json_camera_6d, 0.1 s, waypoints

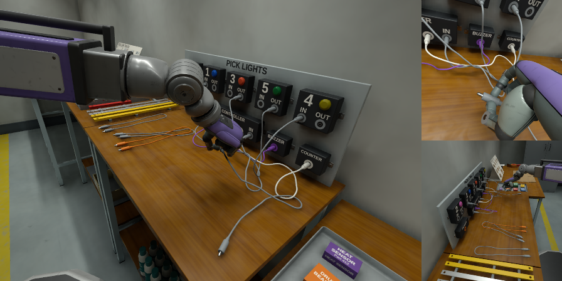R 26 29 566, -17 70 69, 98 6 18, 0, tips 17 37 105, 19 57 103, 7 32 68, -8 28 62, -17 31 55. Base. Camera 390, 6 -89 -46
{"arm": {"position": [0.026, 0.029, 0.566], "rotation": [-0.088, -0.712, 0.697, 0.981, 0.058, 0.184], "gripper": 0.000, "thumb": [0.017, 0.037, 0.105], "index": [0.019, 0.057, 0.103], "middle": [0.007, 0.032, 0.068], "ring": [-0.008, 0.028, 0.062], "little": [-0.017, 0.031, 0.055]}, "base": [0.000, 0.000, 0.000]}

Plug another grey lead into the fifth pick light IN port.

{"arm": {"position": [0.046, -0.036, 0.573], "rotation": [0.257, -0.722, 0.642, 0.966, 0.206, -0.154], "gripper": 0.000, "thumb": [0.022, 0.062, 0.084], "index": [0.025, 0.037, 0.086], "middle": [0.007, 0.032, 0.070], "ring": [-0.008, 0.029, 0.062], "little": [-0.016, 0.031, 0.056]}, "base": [0.000, 0.000, 0.000]}
